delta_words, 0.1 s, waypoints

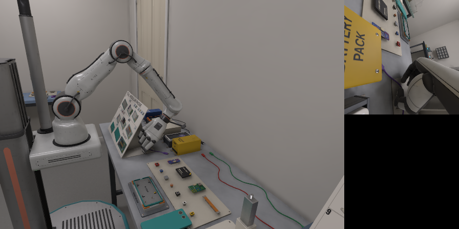R -126 582 1022, -46 87 18, -35 0 -94, 8, tips 24 46 155, 25 88 157, 9 62 105, -14 57 94, -31 55 84. Base. Camera 590, 1 33 94, 100 -4 0

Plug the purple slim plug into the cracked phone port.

R right 3 up 8 near 1 close 1t500500500i500499500m500500500r500500500l501500500 B500500500
